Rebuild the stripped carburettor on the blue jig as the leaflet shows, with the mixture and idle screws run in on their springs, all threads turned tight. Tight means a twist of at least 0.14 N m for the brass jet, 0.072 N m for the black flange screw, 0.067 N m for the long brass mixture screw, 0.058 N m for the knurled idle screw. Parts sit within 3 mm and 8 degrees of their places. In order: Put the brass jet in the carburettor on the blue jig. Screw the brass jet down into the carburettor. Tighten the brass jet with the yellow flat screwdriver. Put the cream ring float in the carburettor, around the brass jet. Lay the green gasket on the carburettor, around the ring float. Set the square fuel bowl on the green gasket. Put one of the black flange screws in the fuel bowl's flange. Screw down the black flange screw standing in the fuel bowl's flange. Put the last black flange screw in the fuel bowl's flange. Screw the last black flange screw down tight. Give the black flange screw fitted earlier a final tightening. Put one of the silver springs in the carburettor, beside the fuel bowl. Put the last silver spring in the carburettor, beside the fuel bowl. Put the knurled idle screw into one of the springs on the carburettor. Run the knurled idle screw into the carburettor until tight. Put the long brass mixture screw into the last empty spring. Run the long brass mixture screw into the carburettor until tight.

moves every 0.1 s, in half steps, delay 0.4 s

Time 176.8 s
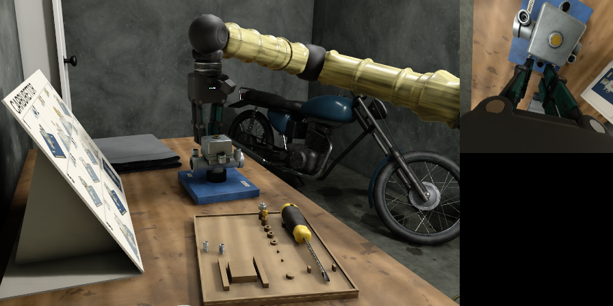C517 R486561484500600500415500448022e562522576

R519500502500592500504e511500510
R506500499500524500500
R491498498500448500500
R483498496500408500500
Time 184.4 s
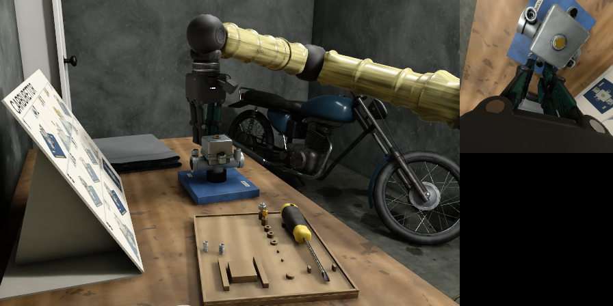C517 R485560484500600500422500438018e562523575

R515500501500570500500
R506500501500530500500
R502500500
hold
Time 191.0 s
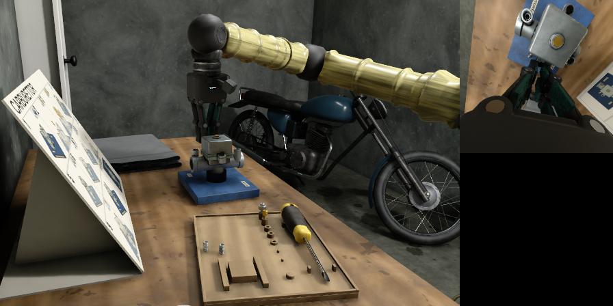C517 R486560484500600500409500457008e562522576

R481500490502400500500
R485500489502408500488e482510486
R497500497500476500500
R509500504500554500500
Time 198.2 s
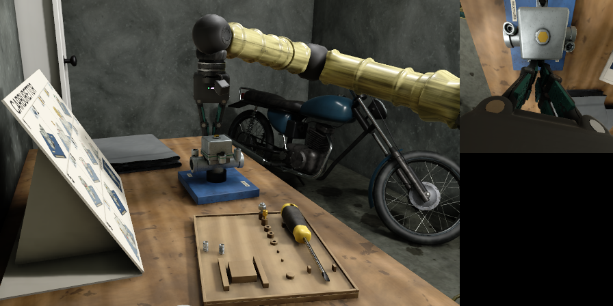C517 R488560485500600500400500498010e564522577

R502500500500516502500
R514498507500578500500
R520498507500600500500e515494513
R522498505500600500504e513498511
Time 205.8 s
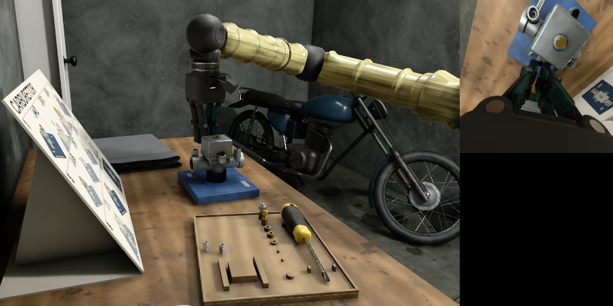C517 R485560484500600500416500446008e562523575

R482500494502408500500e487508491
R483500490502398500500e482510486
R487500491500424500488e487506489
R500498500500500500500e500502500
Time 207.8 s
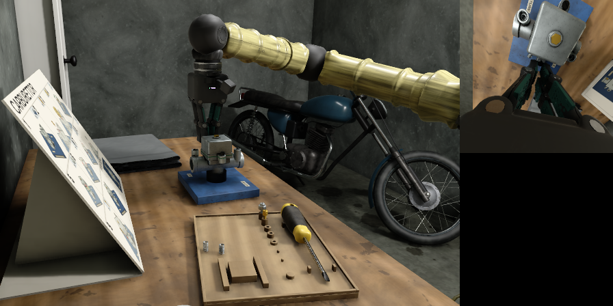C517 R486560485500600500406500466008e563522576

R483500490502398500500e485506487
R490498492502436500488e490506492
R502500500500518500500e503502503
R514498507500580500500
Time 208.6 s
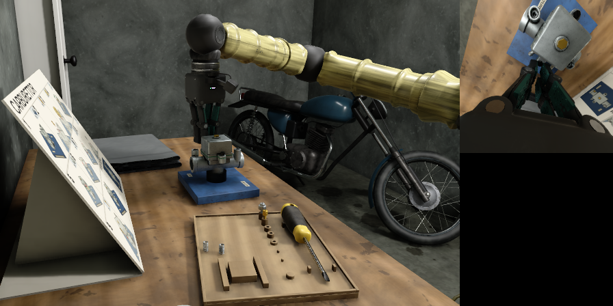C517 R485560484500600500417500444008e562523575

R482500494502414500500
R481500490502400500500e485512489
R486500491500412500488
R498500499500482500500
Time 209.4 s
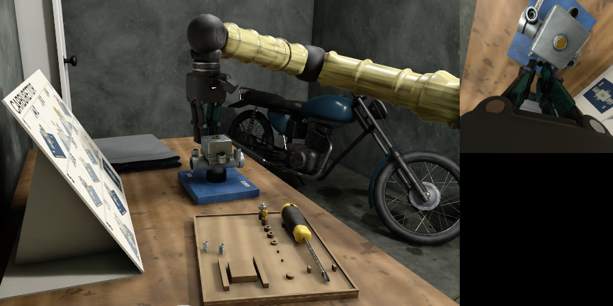C517 R485560484500600500423500437011e561523575

R500498498500494498500
R487500497500430500500
R482500494502404500500e487510491
R483500490502398500488e482512486
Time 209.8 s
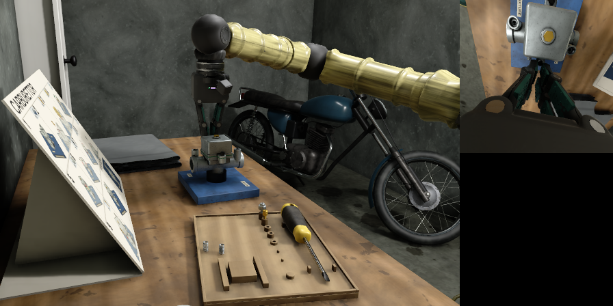C517 R487560485499600500402499479008e564522577

R492500494500450500500
R506500501500532500500
R516498508500586500500
R520498506500600500500e515492513
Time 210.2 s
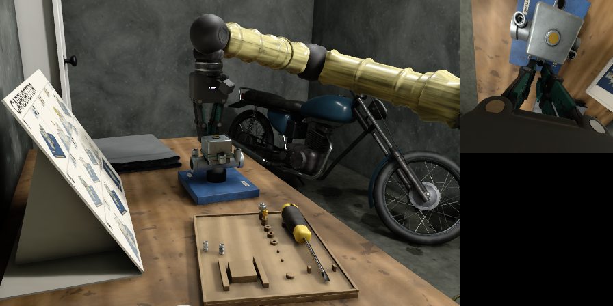C517 R486560484500600500410500456012e562523576

R519498504500592500504e513496511
R506498501500526500500e502498501
R491498498500448500500
R484500494500408500500e487510491
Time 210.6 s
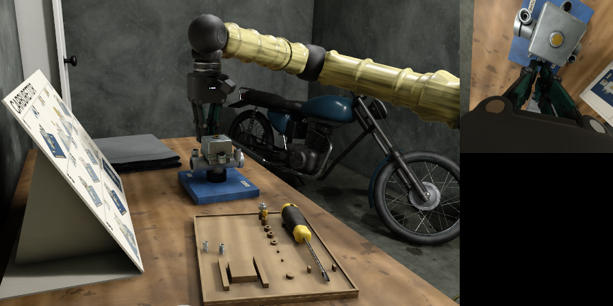C517 R486560485500600500407500462008e563522576

R483500490502398500500e485512489
R487500491502424500488
R500500498500500500500
R512500507500570500500
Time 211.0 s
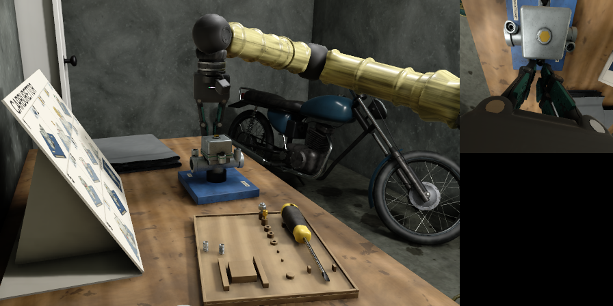C517 R487560485499600500402500481012e563522577

R518500508500598500500e513496511
R522500505500602500500e513498511
R513500501500556500504
R496498499500474500500
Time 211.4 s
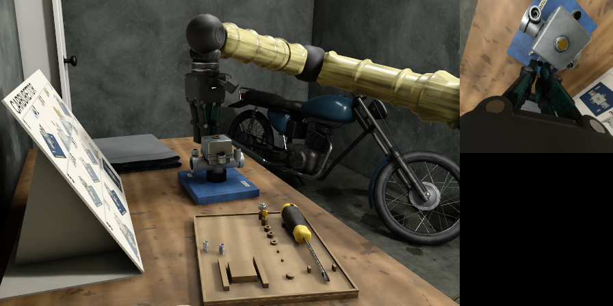C517 R485560484500600500419500441008e562523575

R485498497502420500500
R482500494502402500500
R485500489502402500488e485508487
R495500495500464500500e493510496
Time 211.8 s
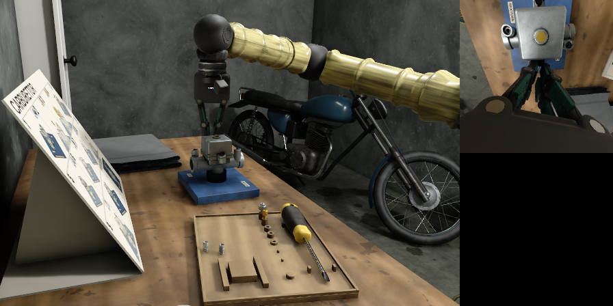C517 R488560485499600500400499498009e564522577

R509500504500548500500
R518498508500592500500
R520498506500602500500
R517498502500584500504e511500510
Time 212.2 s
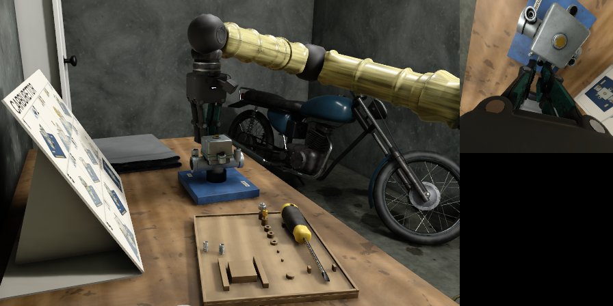C517 R485560484500600500422500437011e561523575

R504498499500508498500
R489498498500438498500
R482500494500406500500
R483500490500398502500
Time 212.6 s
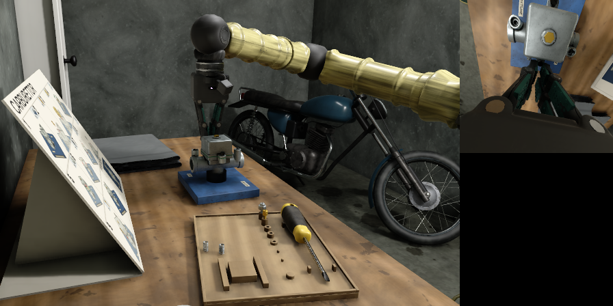C517 R488560485499600501401500485008e563521577

R490500492500436502488e490508492
R502498501500516500500e500502500
R514500507500578500500
R520498507500600500500e513492509
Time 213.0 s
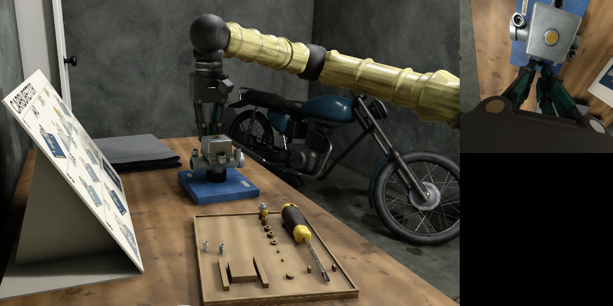C517 R486560484500600500409500460012e562522576

R519498504500598498504e510494508
R511498502500542498500e505500505
R494498499500462500500e495506497
R483500496502414500500
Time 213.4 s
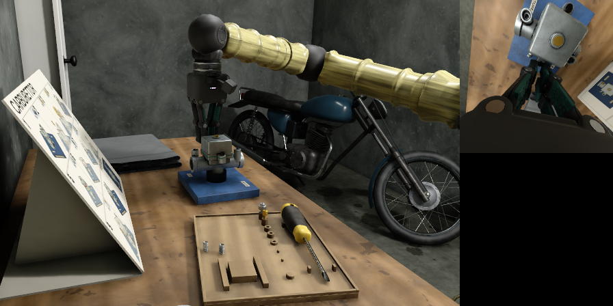C517 R486560484499600500409499459008e563522576

R482502492502400500500
R485498489500406500500
R492500492500442500500
R497500495500480502500e495508497
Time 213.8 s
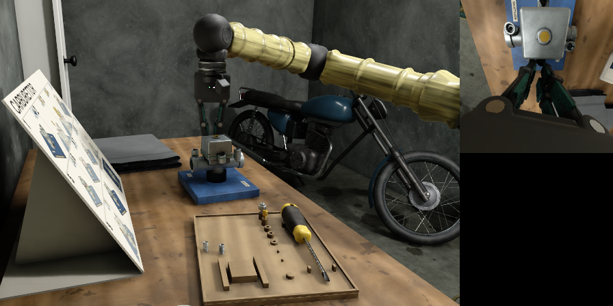C517 R488560485499600500401499485012e564522577

hold
R502500500500500500500
R502500501500506500488
R507500504500542500500
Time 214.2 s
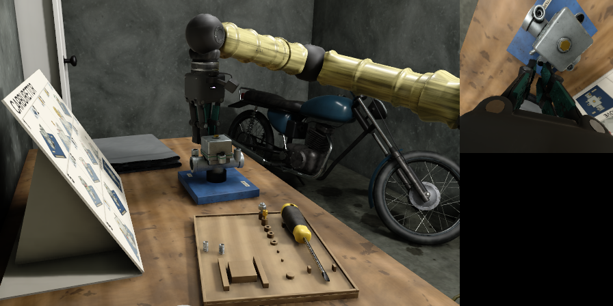C517 R484560483500600500429500430012e561523575

R514500507500582498500
R520500506500598498500e510494508
R521498503500598498500e510496508
R515498501500566498504
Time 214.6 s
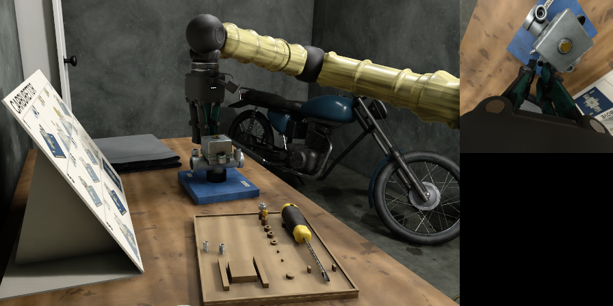C517 R485560483500600500429500429012e561524575

R500498498500492498500
R487498497502430500500
R482500494502404500500e487508491
R483500490502398500488e485512489
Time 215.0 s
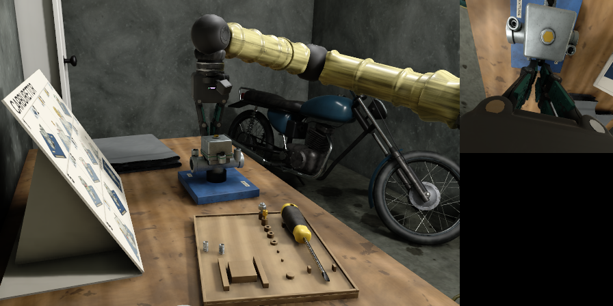C517 R487560485500600500402500480008e564522577

R487500491500424500500
R497500495500466500500
hold
hold
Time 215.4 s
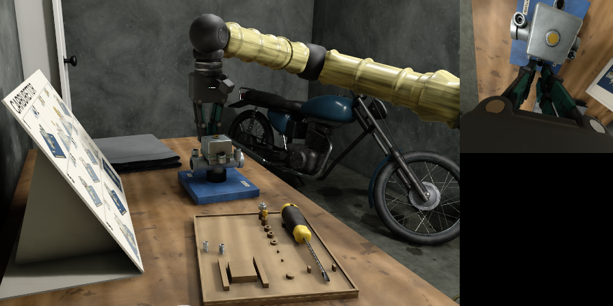C517 R486560484500600500410500457012e562522576

R507498502500526500500
R512498507500568500500
R518498508500594500500e513496511
R520498506500602500500e513498511
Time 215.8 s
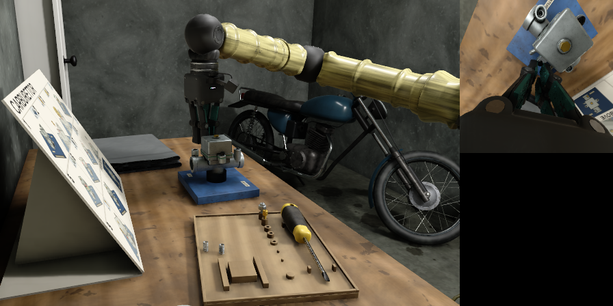C517 R484560483500600500430500429008e561523574

R521498503500596498500
R515498501500558498500
R504498499500514498510
R493498498500462498504
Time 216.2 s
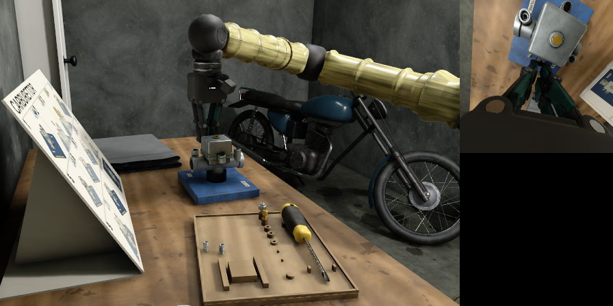C517 R486560485500600500407500463008e562523576

R485498497500420500500
R482500494500402500500e487508491
R483500490502400500500e483516488
R487500491502418500500e487510491
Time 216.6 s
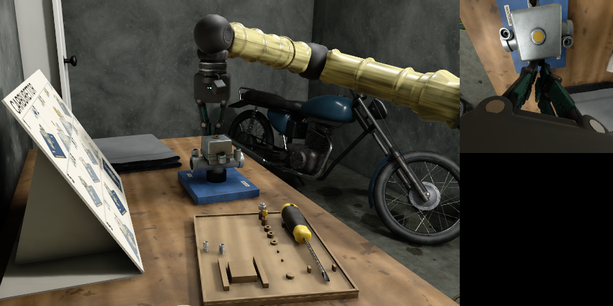C517 R489560485500600500400500506008e564522577

R492500494500458500500
hold
hold
R502500500500500502488
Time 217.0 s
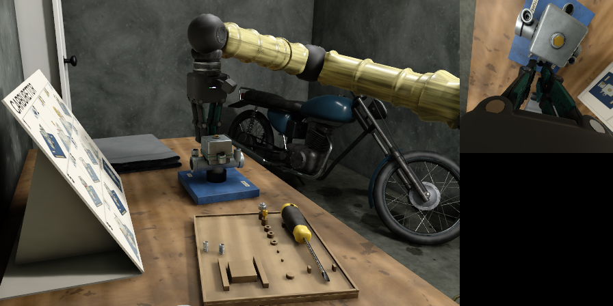C517 R485560484500600500418500443012e561523575

hold
hold
hold
R502498500500504500500
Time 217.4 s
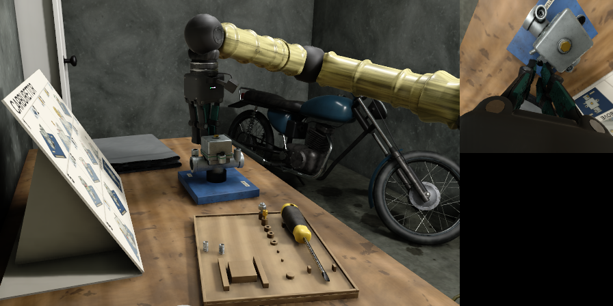C517 R484560483501600500430500429012e560524574

R507498502500538500500
R514498507500578500500
R518498508500596498500e513496511
R521498503500600498500e511500510
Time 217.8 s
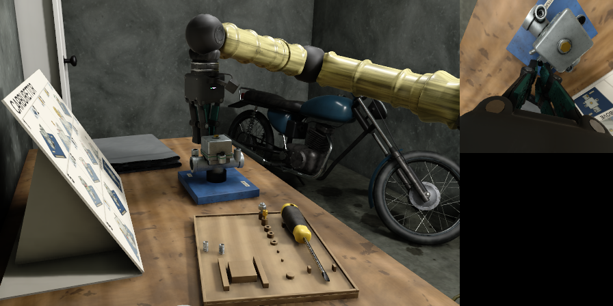C517 R484560483500600500430500429008e561524575

R519498502500586498500
R510498500500546498500
R500498500500498498510
R491498498500448500504
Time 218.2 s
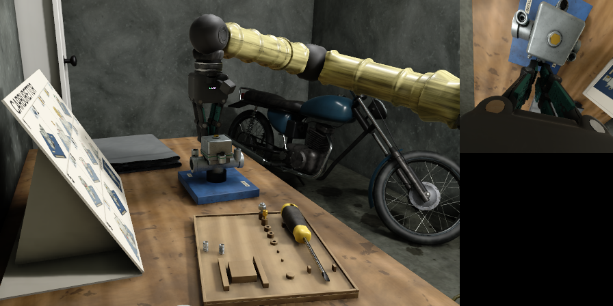C517 R486560484499600500408499460008e563522576

R485498495500412500500
R482500492500400500500e485508487
R483500490502400501500e485514489
R488500493502430501500e490508492
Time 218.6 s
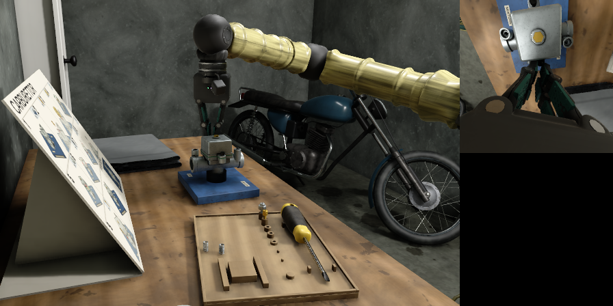C517 R489560485500600500400500504010e564522577

R495498495500470500500
hold
hold
hold
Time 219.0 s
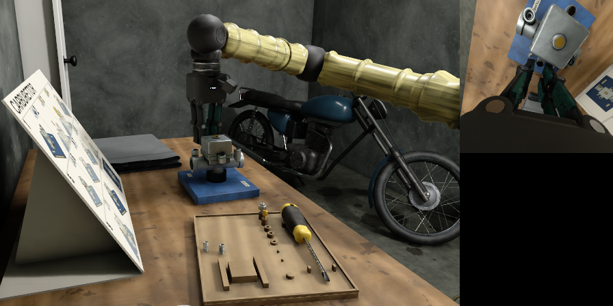C517 R485560484500600500421500439017e561523575

R502500500
hold
hold
R500500498500500500488
hold
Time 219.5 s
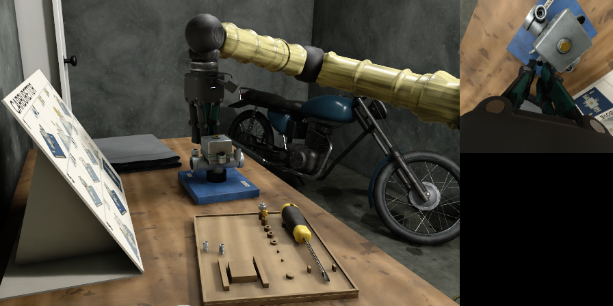C517 R484560483500600500430500429012e561524574

hold
hold
hold
R507500502500530500500
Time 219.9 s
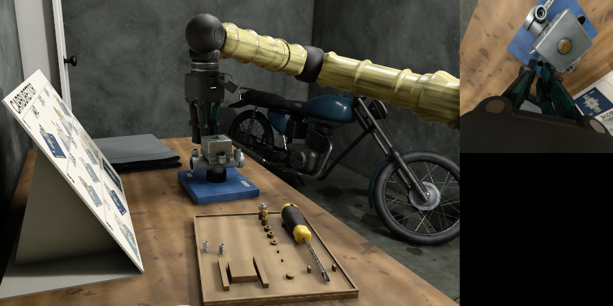C517 R484560483500600500430500429008e561524574

R512500507500572500500
R518500508500594500500
R520498506500600498500e513496511
R519498504500592498500e508498506
R511498502500556498500
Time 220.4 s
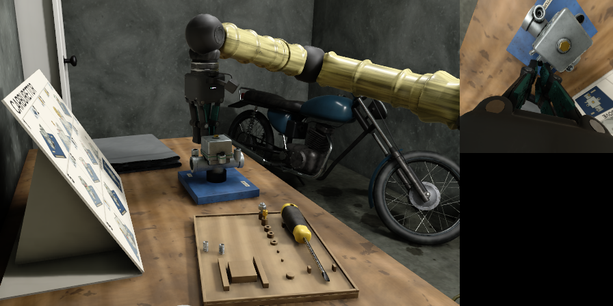C517 R484560483500600500428500430008e561523575

R502498500500508498510
R494498499502456500504
R485498497502418500500
R482500494500402500500e487510491
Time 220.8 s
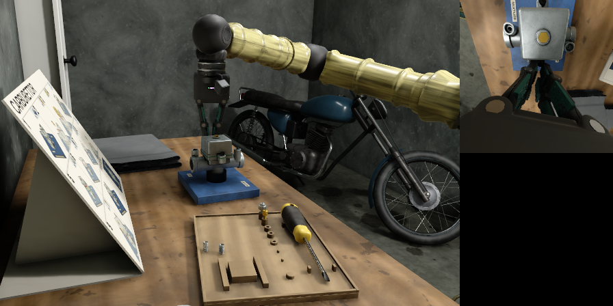C517 R488560485500600500400500492008e564522577

R483500490500400500500e485514489
R487500491500422502500
R492500494500462502500
hold
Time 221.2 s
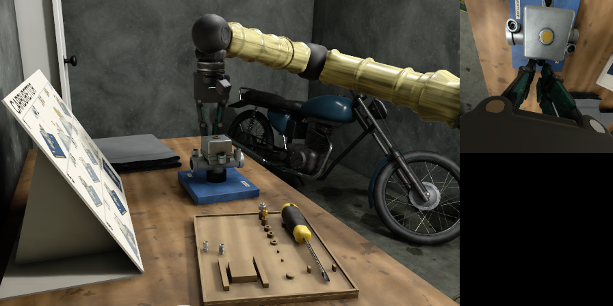C517 R487560485500600500403500475012e563522576

hold
R502500500500500500488
hold
hold
